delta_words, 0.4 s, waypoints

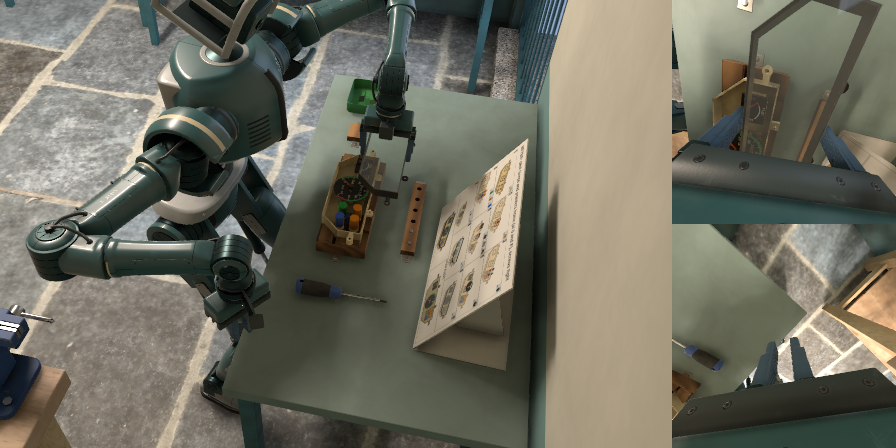R -146 1105 743, 0 100 0, -75 0 -66, 19. L 152 1141 1282, 1 100 0, 98 -1 -20, 100. Base. Camera 1256, 2 74 68, 100 -3 0

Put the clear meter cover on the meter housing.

R right 0 cw 1 L left 66 down 1 near 58 cw 1 close 4 B500500500
